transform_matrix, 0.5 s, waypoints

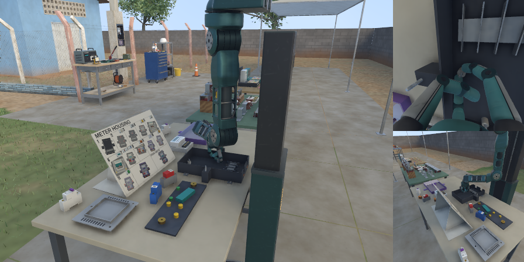R 163 -290 24, -14 -26 -96, 46 84 -29, 25, tips 0 30 106, 14 8 153, -14 8 153. Base. Camera -185 959 646, 34 -88 -34, -93 -36 0
matrix: -0.874 0.464 -0.143 0.163 0.486 0.836 -0.255 -0.290 0.001 -0.293 -0.956 0.024; gripper: 0.025; thumb: 0.000 0.030 0.106; index: 0.014 0.008 0.153; middle: -0.014 0.008 0.153
base: 0.000 0.000 0.000

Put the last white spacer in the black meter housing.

matrix: -0.874 0.464 -0.143 0.162 0.486 0.836 -0.255 -0.290 0.001 -0.292 -0.956 0.024; gripper: 0.046; thumb: 0.000 0.029 0.106; index: 0.028 0.016 0.153; middle: -0.028 0.016 0.153
